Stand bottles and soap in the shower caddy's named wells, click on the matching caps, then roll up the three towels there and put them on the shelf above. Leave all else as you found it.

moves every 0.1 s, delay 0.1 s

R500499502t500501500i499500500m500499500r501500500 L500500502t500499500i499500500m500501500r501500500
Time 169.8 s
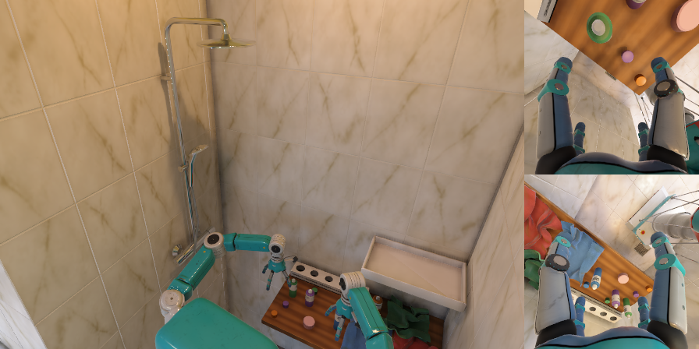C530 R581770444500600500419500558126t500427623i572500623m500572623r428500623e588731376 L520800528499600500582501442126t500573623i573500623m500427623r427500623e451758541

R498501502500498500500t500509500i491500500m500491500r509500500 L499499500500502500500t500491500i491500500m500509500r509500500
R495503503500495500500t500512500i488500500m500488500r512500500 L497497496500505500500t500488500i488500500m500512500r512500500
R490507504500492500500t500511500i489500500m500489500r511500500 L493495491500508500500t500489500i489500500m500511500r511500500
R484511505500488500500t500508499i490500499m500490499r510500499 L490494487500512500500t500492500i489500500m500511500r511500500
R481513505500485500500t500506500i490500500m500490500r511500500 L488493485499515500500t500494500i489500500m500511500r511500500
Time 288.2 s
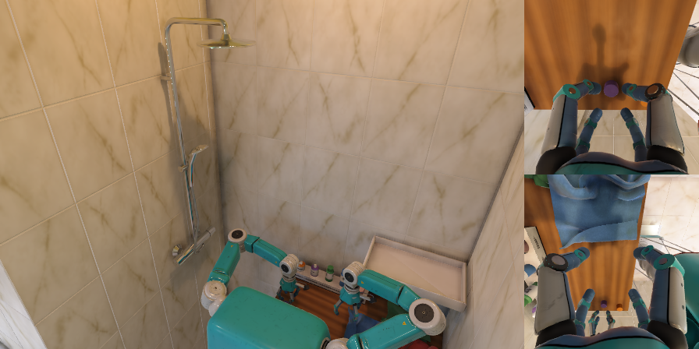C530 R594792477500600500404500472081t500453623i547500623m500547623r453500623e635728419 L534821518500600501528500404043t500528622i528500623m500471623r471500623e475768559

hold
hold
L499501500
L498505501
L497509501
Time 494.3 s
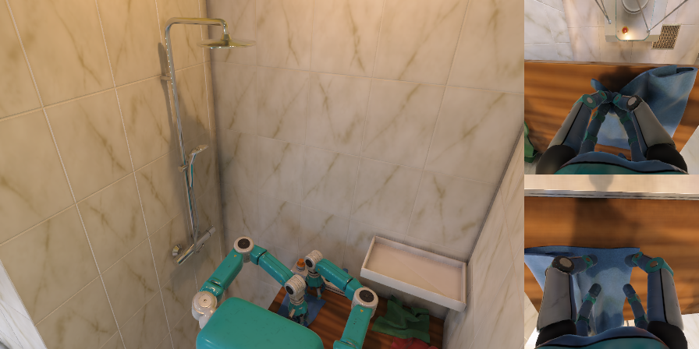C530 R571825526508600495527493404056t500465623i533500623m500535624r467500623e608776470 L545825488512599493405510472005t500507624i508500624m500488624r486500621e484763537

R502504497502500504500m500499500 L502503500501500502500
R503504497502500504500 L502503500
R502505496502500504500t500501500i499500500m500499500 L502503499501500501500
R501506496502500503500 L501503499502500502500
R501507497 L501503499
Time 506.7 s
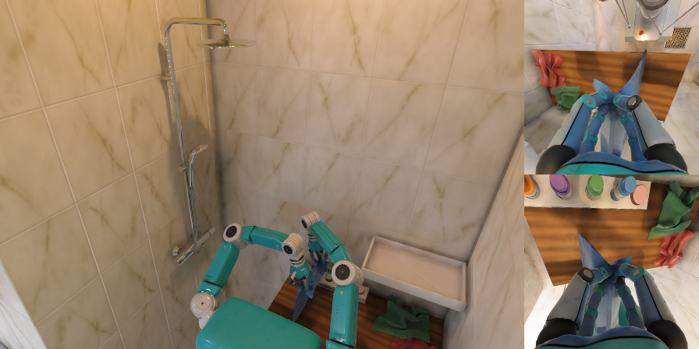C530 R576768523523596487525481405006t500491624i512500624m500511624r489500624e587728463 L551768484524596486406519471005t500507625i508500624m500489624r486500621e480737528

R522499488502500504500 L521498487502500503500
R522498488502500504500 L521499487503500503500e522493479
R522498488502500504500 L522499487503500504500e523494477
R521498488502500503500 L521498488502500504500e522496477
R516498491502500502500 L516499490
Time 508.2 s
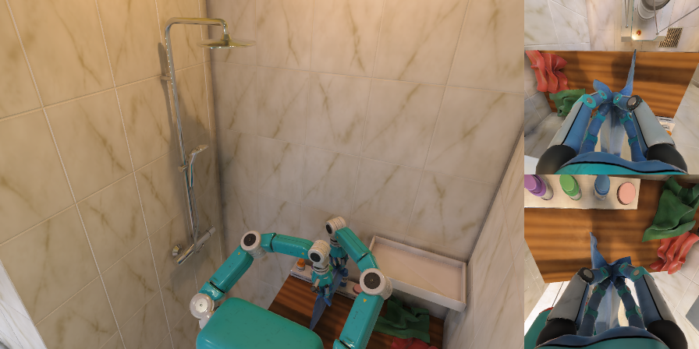C530 R591768515515599492527488404006t500491624i512500624m500511623r489500624e604727452 L566768476516598491405513472004t500507625i508500624m500489624r486500621e495734513

hold
hold
hold
hold
hold
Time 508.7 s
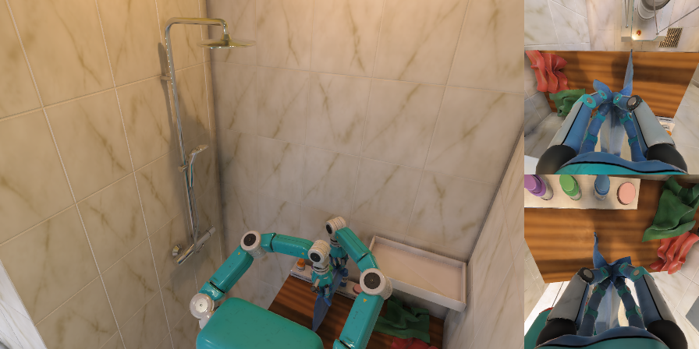C530 R591768515515599492527488404006t500491624i512500624m500511623r489500624e604727452 L566768476516598491405513472004t500507625i508500624m500489624r486500621e495734513

hold
hold
hold
hold
hold
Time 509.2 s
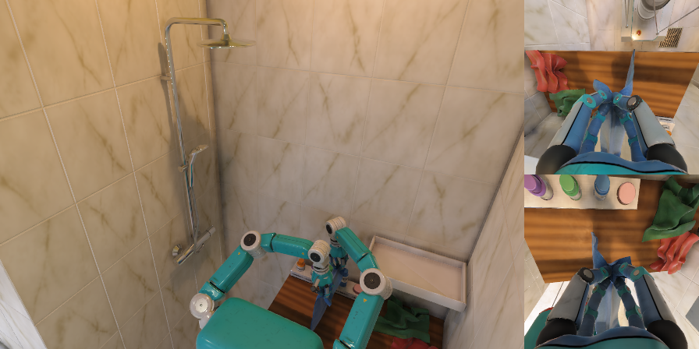C530 R591768515515599492527488404006t500491624i512500624m500511623r489500624e604727452 L566768476516598491405513472004t500507625i508500624m500489624r486500621e495734513

hold
hold
hold
hold
hold
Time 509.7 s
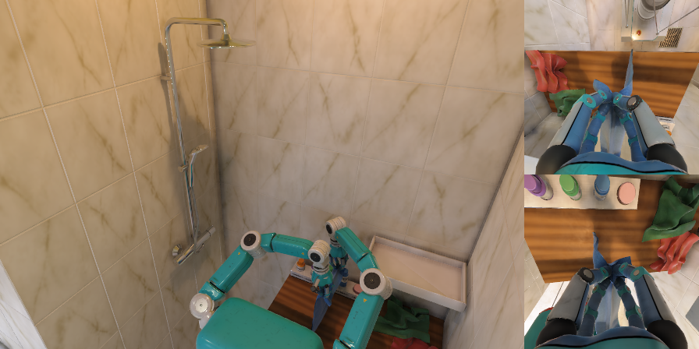C530 R591768515515599492527488404006t500491624i512500624m500511623r489500624e604727452 L566768476516598491405513472004t500507625i508500624m500489624r486500621e495734513

hold
hold
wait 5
R504499498499500497500 L503499497499500498500
R508499496497500494500 L508499495497500495500
R514500494495500491500 L514500493495500491500
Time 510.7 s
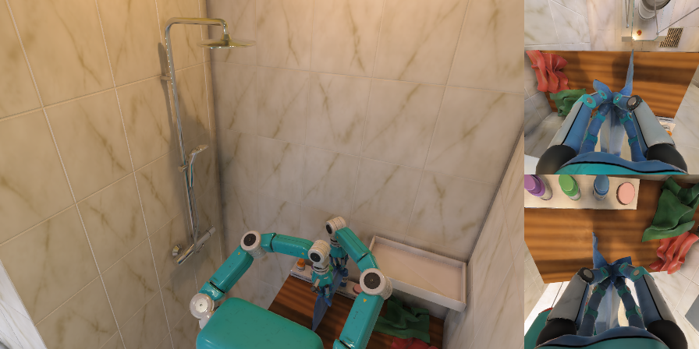C530 R592768514517598490526486405006t500491624i512500624m500511623r489500624e604727452 L567768476518598490405514472004t500507625i508500624m500489624r486500621e496735513

R517502493494500489500e493494499 L517502492494500489500
R514508494495500490500e492493499 L513508493495500490500
R506512497497500493500e495497501 L506513496496500493500
R497515501 L496515501
R489515506501500500500 L489514505500500500500
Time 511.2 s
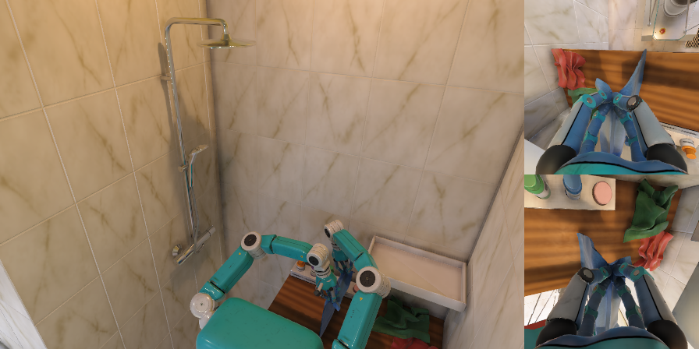C530 R598773512532593482523474406006t500491624i512500624m500511624r489500624e601725452 L573773474532593482408526470004t500507625i508500624m500489624r486500621e495740519

R484514508501500502500 L484514507501500502500
R482512508501500502500 L482513508501500502500
R483513508 L483514508
R484515508 L484514507
R484515507 L484515507
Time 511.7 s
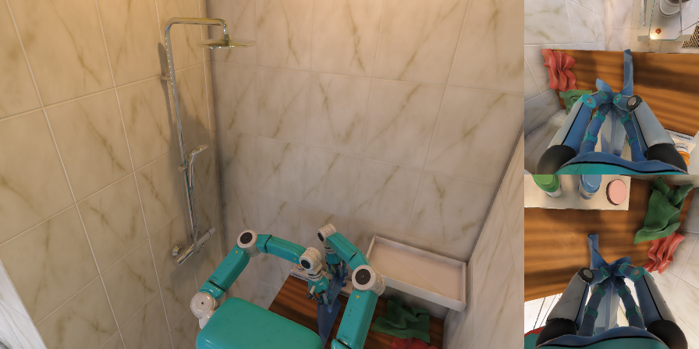C530 R590781516530594483524476406006t500491624i512500624m500511624r489500624e598729458 L565781478530594483408524470004t500507625i508500624m500489624r486500621e488743526

R484515507 L485515507
R484515507 L485515507
R485515507 L484516508
R485515507 L484516507
R484515507 L485515507
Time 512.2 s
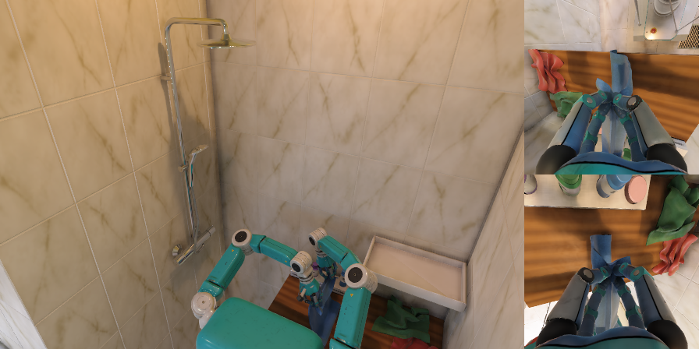C530 R582790521530594483524476406006t500491624i512500624m500511624r489500624e593734464 L557790482530594483408524470004t500507625i508500624m500489624r486500621e481748533

R484515507 L485515507
R485515507 L485515507
R485515507 L485515508
R485515507501500501500 L485515508e485505508
R484515507 L484515507501500501500e486504507
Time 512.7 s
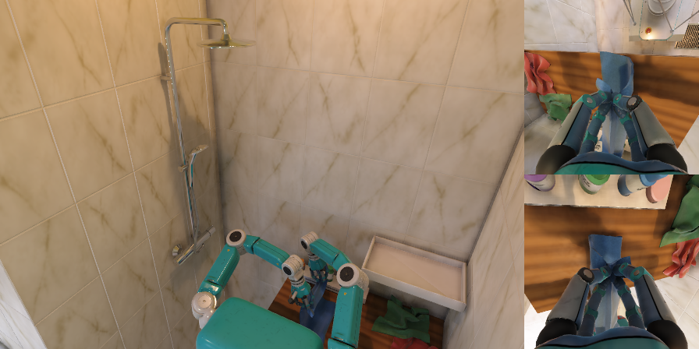C530 R574799525530594483524476406006t500491624i512500624m500511624r489500624e587739470 L549799487530594483408524470004t500507625i508500624m500489624r486500621e474752539

R484515507501500502500 L485515507502500502500
R484514507501500502500 L485515507
R485515507502500503500 L484515507501500503500
R485515506502500503500 L484515507502500504500
R485514506502500503500 L485515506502500503500
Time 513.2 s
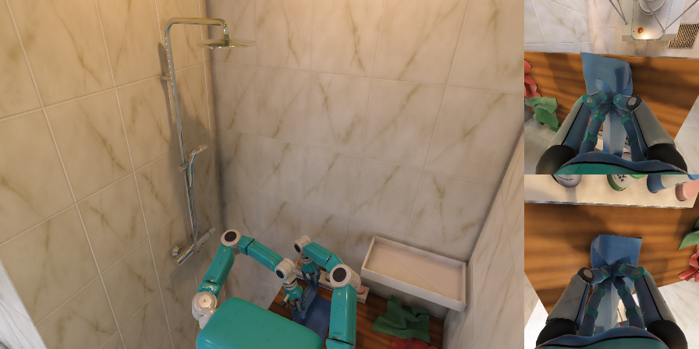C530 R566808530526596486525479405006t500491624i512500624m500511623r489500624e583745474 L541808491527595485407521471004t500507625i508500624m500489624r486500621e468756542

R484515506502500503500 L485515506502500503500
R484515507502500503500 L485515507502500503500
R488511505501500503500 L488512505
R491507503501500502500 L492507503501500502500
L495503501
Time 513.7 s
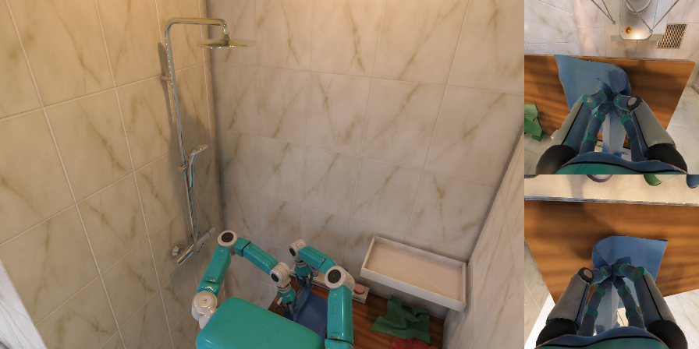C530 R558815534521597488525483405006t500491624i512500624m500511623r489500624e579751477 L533816495522597488406518472004t500507625i508500624m500489624r486500621e464759544

hold
hold
hold
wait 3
R498501501 L498500500
R495503502500500501500 L496503502
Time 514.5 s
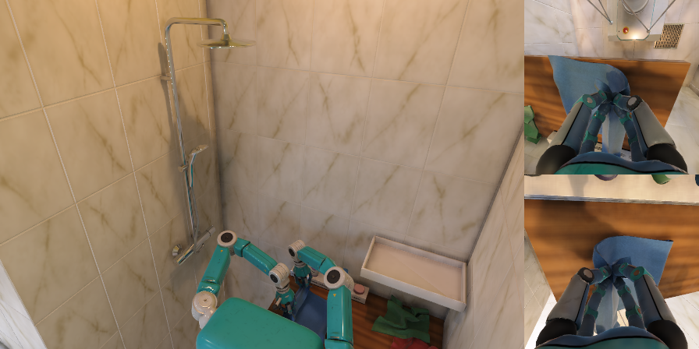C530 R558816534521597489526483405006t500491624i512500624m500511623r489500624e579751477 L533817495521597488406517472004t500507625i508500624m500489624r486500621e463759544

R492506503501500501500 L493506504501500501500
R491507504501500502500 L491508504501500502500
R490509504501500502500 L490509504501500502500
R489509505501500502500 L489509504501500502500
R490509505502500502500i479500487 L489509505501500502500
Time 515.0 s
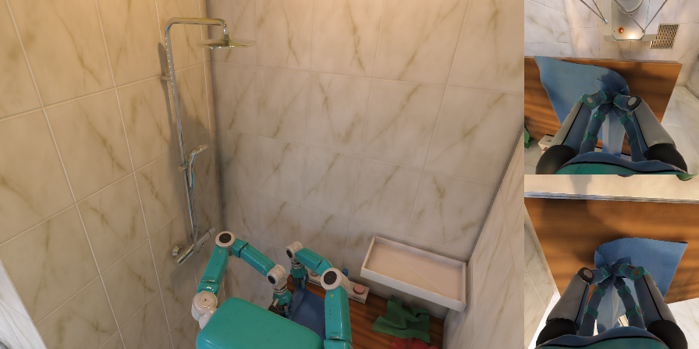C530 R553821537517598490526485405006t500491624i512500624m500511623r489500624e575755479 L528822498518598490405515472004t500507625i508500624m500489624r486500621e460761545

R490508505502500502500e496512504 L490509505502500502500
R490508505501500502500e496516504 L490508504502500503500
R489508505501500503500e495513503 L490508505501500503500
R489508505502500503500e496512503 L489508505501500503500
R489506505502500503500e498515503 L489507505502500503500
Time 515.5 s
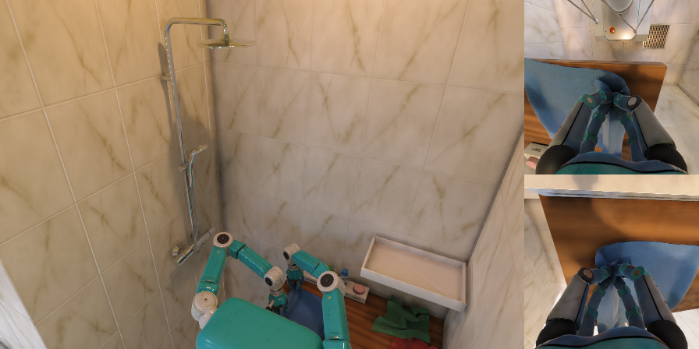C530 R547826540513599492527489404006t500491624i512500624m500511623r489500624e573762481 L522827501514599492405511472004t500507625i508500624m500489624r486500621e457763546

R491505503502500503500e500513503 L491506503502500503500
R494503502e500507501 L494504502
R497501501501500501500e499505501
L499499500
hold
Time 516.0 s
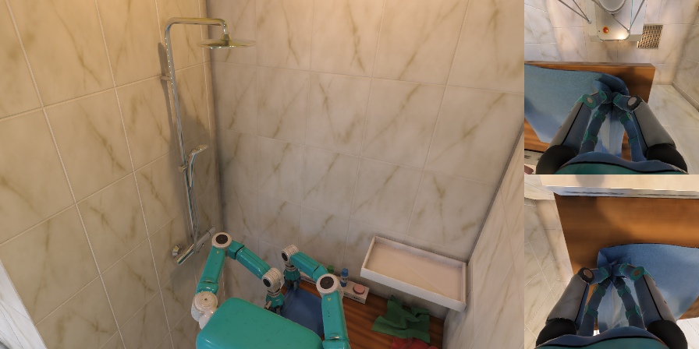C530 R545829541510599494527492404006t500491624i512500624m500510623r489500624e573766481 L520829502511599494404509473004t500507625i508500623m500489624r486500621e456764547

hold
R500497499501500502500 L499498499502500503500
R500497499503500505500 L499497499503500505500
R500496499505500510500 L500496499505500508500
R499495500506500513500 L500496499506500511500e525487492
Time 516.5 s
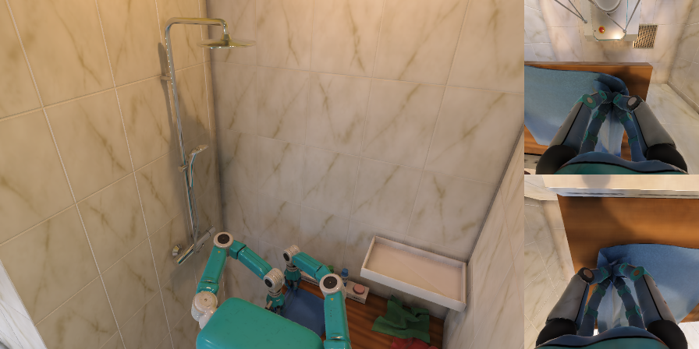C530 R544828542500600500527500404006t500491624i512500624m500510623r489500624e579765480 L519828503502600499404502473004t500507625i507500623m500490623r487500621e460762546

R499495500507500514500 L500496499507500513500
R499495499508500513500 L499496499507500513500
R499496499507500513500 L499496499507500513500
R499495499507500514500 L499496499507500513500
R499497499507500514500 L499497499507500513500
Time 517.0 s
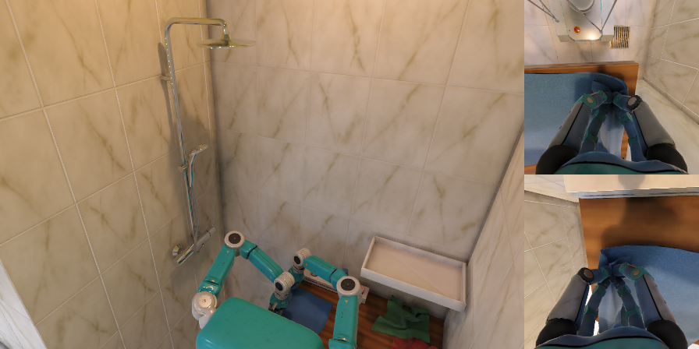C530 R544826542476596514525520405006t500491624i511500623m500510623r489500624e595766476 L519827503478597512406482472003t500507625i507500623m500490623r487500621e474757540

R500497499507500514500 L499498499508500512500
R500498499507500514500 L499499499508500512500
R500498499507501514500 L500499499507500513500
R499498500507500514500 L500499500507500513500
R499498500508500514500 L499499500507500512500
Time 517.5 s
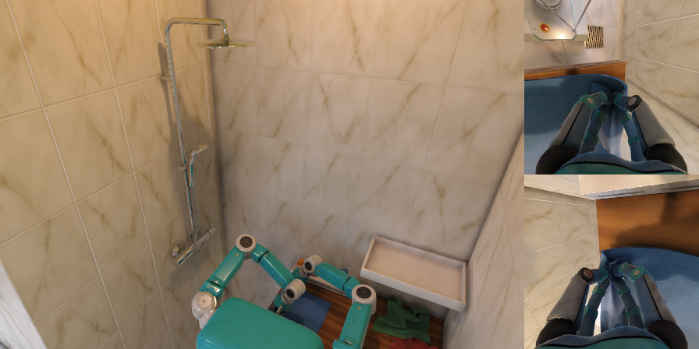C530 R543826542455586525518536409006t500491624i511500623m500510623r489500624e607773470 L518827503458588524411466469000t500506624i502500621m500493622r487500621e487756533

R499499499508500514500 L499499499507500512500i486500490e522494482
R500499499507500513500 L499499499507500512500m500517489e522489479
R500499499505500510500 L500499499506500510500e518490481
R499498500504500507500 L499499499503500507500
R499499500502500504500 L499499500502500503500e506496493
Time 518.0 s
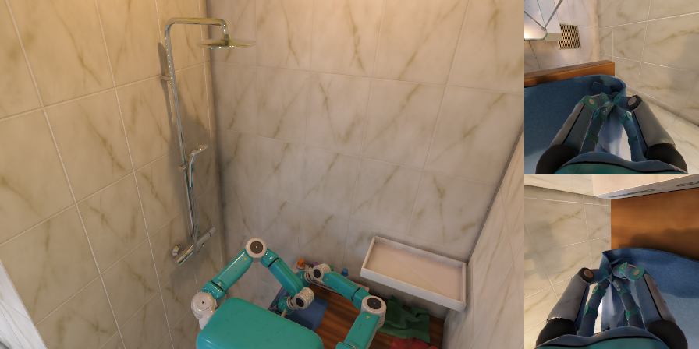C530 R543826543439572534510549414006t500491624i511500623m500510623r489500624e615782465 L518826504442575532419453464001t500507625i502500621m500493622r487500621e496753524

hold
hold
R500499499
hold
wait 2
R500500499 L500500499
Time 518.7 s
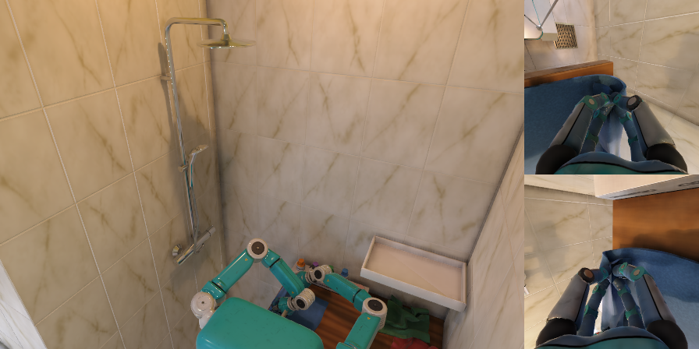C530 R543826543438571534509550414006t500491624i511500623m500510623r489500624e615783464 L518826504442575533419453464001t500507625i502500621m500493622r487500621e497752523

R500502499 L501503498e504498495
R502505498 L503505497e507498492
R504506496 L504506497e507498492
R506505496 L505505496499499500500e506502495
R506504495 L506504495499499499500e506505496
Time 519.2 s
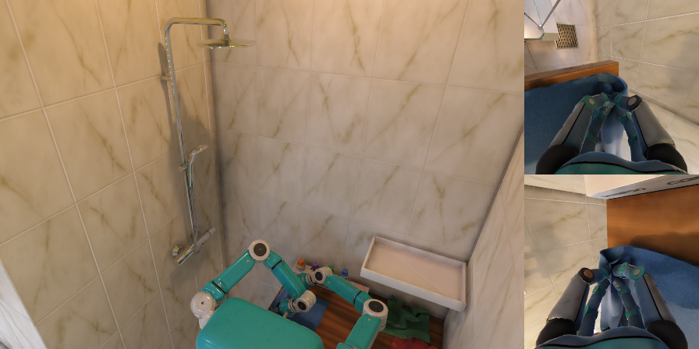C530 R544829542438571534509550414006t500491624i511500623m500510623r489500624e616784463 L519829503442575532420453464001t500507625i502500621m500493622r487500621e500751520

R507504495 L507504495e505503496
R507504495 L507504494500501499500e505504496
R507503495 L507503494499501499500e505506497
R506503494 L506503495499500498500
R505501496 L505502496
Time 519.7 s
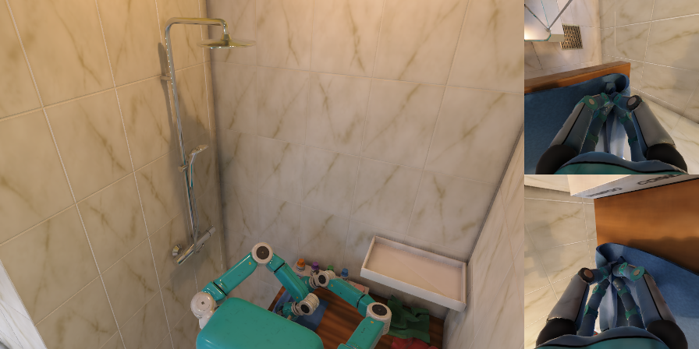C530 R548831539438571534509550414006t500491624i511500623m500510623r489500624e619786460 L523832500444576532418454465001t500507625i502500621m500493622r487500621e502754518

R504501497 L504502496e502508501
R502500498
hold
hold
R501500499500500499500 L500501498
R501503499499500498500 L501503498
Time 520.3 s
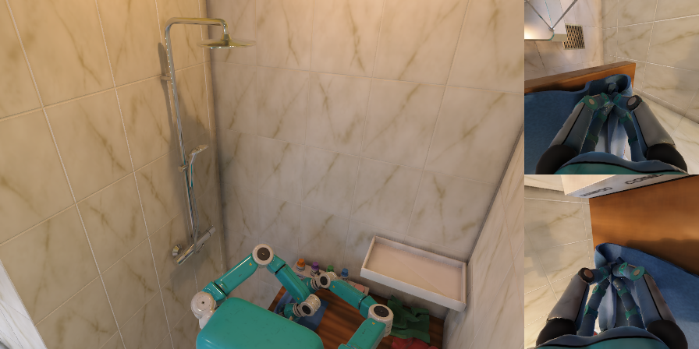C530 R549832538438571534510550414006t500491624i511500623m500510623r489500624e620786459 L524833499444577532418455464001t500507625i502500621m500493622r487500621e503756518

R501504499498500497500 L502505498
R501504499498500497500 L501505499
R501503499 L500503499
R501502499 L500501499
hold
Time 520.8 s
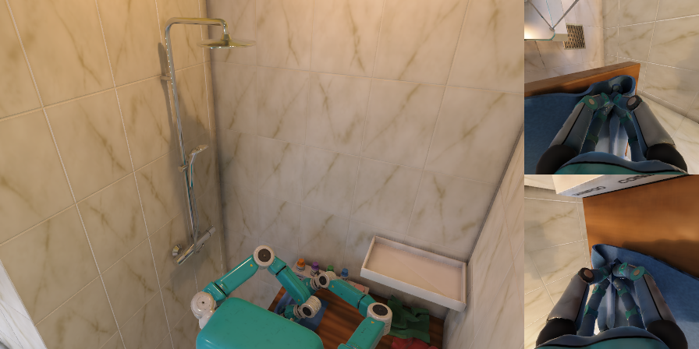C530 R550834538441574533511548413006t500491624i511500623m500510623r489500624e619785460 L525835499444577532418455464000t500507625i502500621m500493622r487500621e504757518

hold
R499501500496500492500t500516490i480500488m500481488r523500486 L498499501496500493500m500516489r514500492
R498500500492500485500t500507494i490500493m500491493r512500491 L496498501493500487500t500494494i496500495m500507494r506500496
R496500502491500482500t500488499i509500499m500510499r492500498 L495498502491500485500t500514499i517500502m500487500r491500501
R496500501491500483500t500479499i522500500m500523500r478500499 L495498502491500485500t500526500i531500503m500474502r480500503
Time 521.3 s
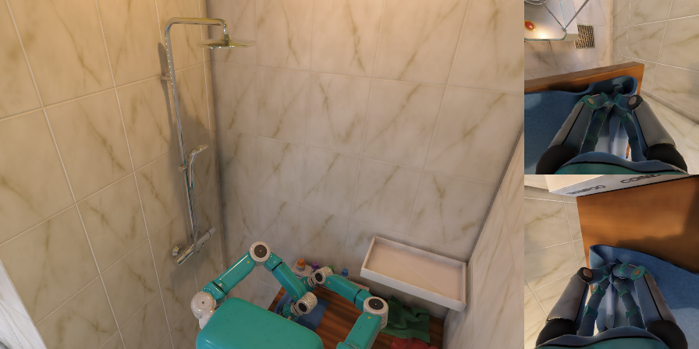C530 R549834538454585526518537409009t500489623i513500622m500511622r487500623e614778466 L524834499456586525412464468005t500509623i504500619m500491621r485500620e497754524

R496500501492500485500t500474500i524500501m500525501r476500500 L496499502493500487500t500522500i531500504m500472502r478500503
R496499501494500488500t500482500i525500501m500526502r478500500 L495499502495500490500t500517499m500480501r479500502
R497500501496500491500t500492500i521500501r490500500 L497499501495500492500i517500501m500483501r486500500
R498501501496500492500t500499500i519500501m500512500r497500500 L498499501496500493500i516500501m500485501r497500500
R498501501496500494500i516500501r501500500 L497500502497500494500t500501500i515500501m500486501r502500500
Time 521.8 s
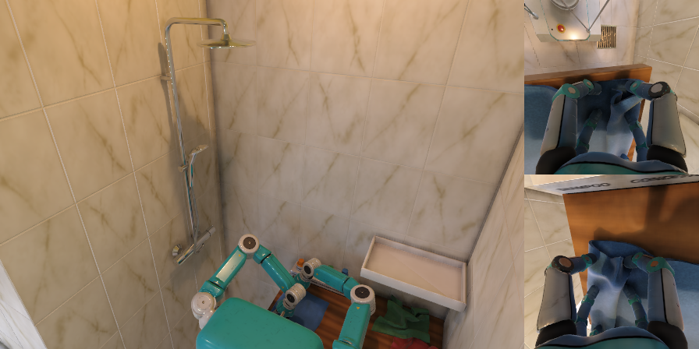C530 R548833539472595516524523406059t500464623i534500621m500537622r463500623e603771472 L523834500473595516407478471054t500535623i531500622m500468622r461500623e486753532

R498501501497500495500i508500502m500504501 L497500501497500495500i513500501r504500500
R498501501498500496500t500505499i495500501m500492500r507500499 L497500501497500496500m500491501
R497501501498500496500t500510497i486500498m500483497r514500496 L497500501498500497500m500493502
R496501501498500497500t500513496i481500496m500479495r518500495 L497500501499500497500i508500502
R496500501499500498500t500508498i487500497m500486497r511500497 L497500501499500497500m500496502
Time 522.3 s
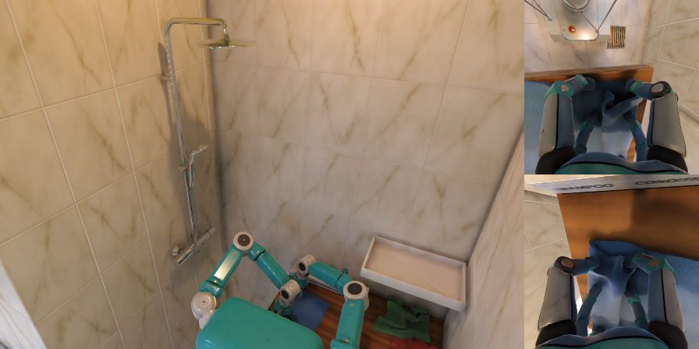C530 R547834540480597511525516405039t500474621i525500620m500526620r476500620e597770475 L522834501481597511405484472061t500535623i539500622m500460623r464500623e480753536

R497499501499500498500t500503500i495500500m500496500r503500500 L497500501499500498500i505500502m500497501
R497498501499500498500t500500502i501500502m500501502r498500502 L496501501499500499500i504500501m500499501
R496499500499500498500t500499502i503500503m500503503r497500503 L496501501499500499500i502500501m500500501
R497499500499500498500m500503502r497500502 L496500501499500499500i501500501m500501501
R498499500499500498500 L497500501499500499500i500500501m500502500
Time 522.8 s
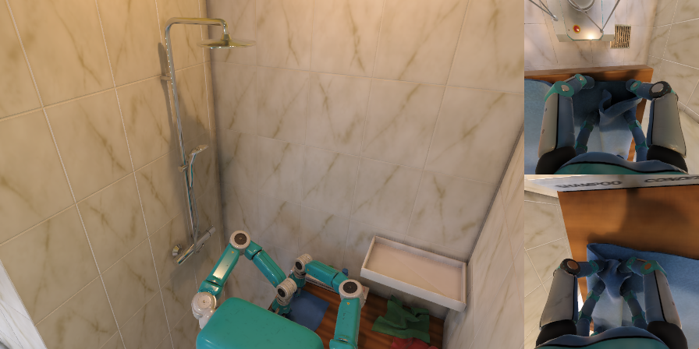C530 R545834540484598509526513404034t500476622i522500621m500523622r477500622e593769477 L521834501485599508405488472061t500535623i540500624m500461624r465500623e477753538

R498499500 L497501501i499500501m500502500
Rt500500501i502500501r499500501 Li498500500m500502500
Rm500501501 Li497500500m500503500
Rr499500501 Li497500500
Ri501500501 Li496500500m500503499
L499500500
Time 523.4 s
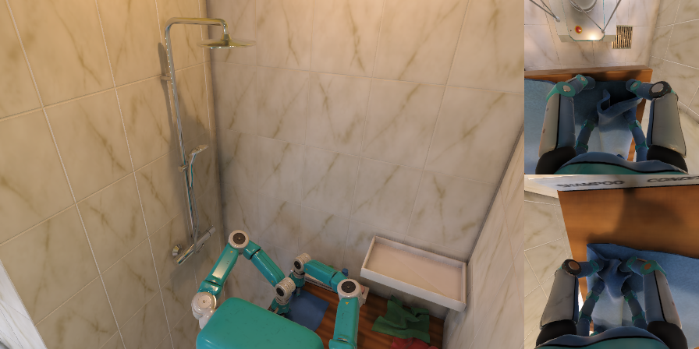C530 R545834540485598508526512404035t500476623i523500622m500525623r475500623e593769477 L520834502486599508405488472058t500535623i538500624m500464624r465500623e476753538

Li496500499m500502499
hold
Lm500501500
hold
R500497500i502500501 L499498500t500499500i498500500m500502500r502500500e500496499
R500495500500500499500t500497500i505500501m500503500r497500500 L499495500500500499500t500494499i491500498m500508498r509500498
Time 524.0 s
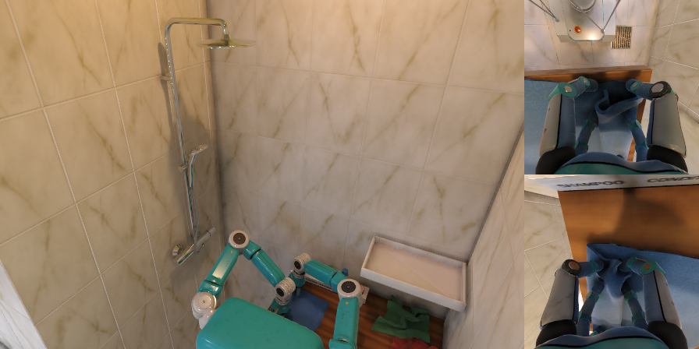C530 R545833541485598508526512404036t500476623i523500622m500525623r475500623e593769477 L520834502485599508405488472054t500534623i533500623m500466623r465500623e476753538

R500491500t500494500i508500501m500506500r494500500 L500491499t500499500i498500500m500502500r502500500
R499487499499500498500t500493500i508500500m500507500r493500500 L500486499499500498500t500494499i491500498m500509498r509500498
R499483499498500497500m500505500r495500500 L500483501499500497500t500500501i502500501m500498501r499500501
R497484500498500496500i503500500 L498483502498500496500i503500501
R496485502497500493500 L496485503496500494500
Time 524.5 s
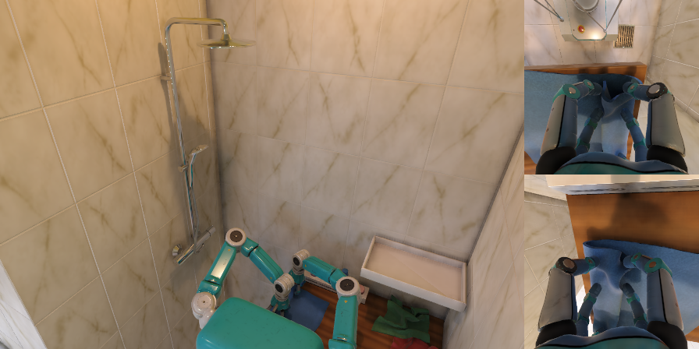C530 R545827541489599506526509404049t500469623i531500623m500532623r468500623e590765477 L520828502490599506404492472047t500531623i529500623m500470623r470500623e471749539

R495486503495500491500 L495486504495500491500t500501500
R493488503495500491500 L494488504495500491500
R495491502496500492500 L495491503496500493500
R498494500498500495500 L498494501498500496500
hold
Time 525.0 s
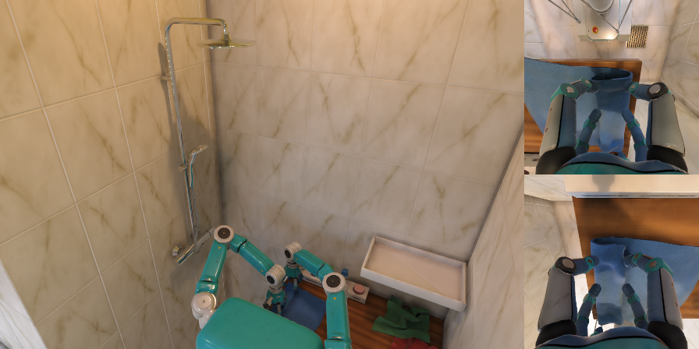C530 R543822542502600498527498404050t500468623i532500623m500532623r468500623e577763480 L518823504503600498404502473050t500532623i532500623m500468623r469500623e459749542

L500498500500500499500
hold
R499499500 L499499499
hold
hold
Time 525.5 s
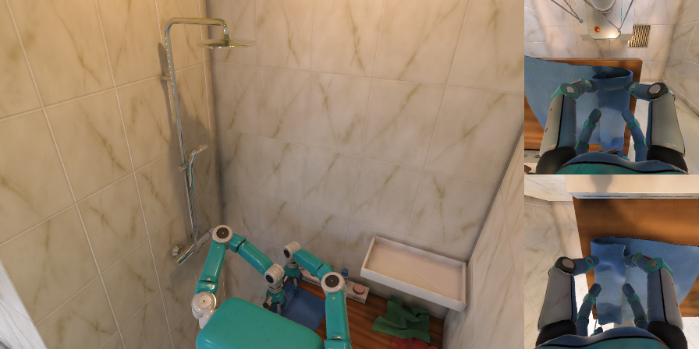C530 R543822542503600499527498404050t500468623i532500623m500532623r468500623e577763480 L518823504504600498404503473050t500532623i532500623m500468623r469500623e458749542

R504499496t500499500i501500500m500501500r499500500 L504499497t500501500i501500500m500499500r498500500
R510499493 L509499493500500501500
R518499489500500501500t500499500 L515499488e521497494
R523500486i501500500 L520500485i501500500m500499500
R525500485501500501500 L521500483501500501500
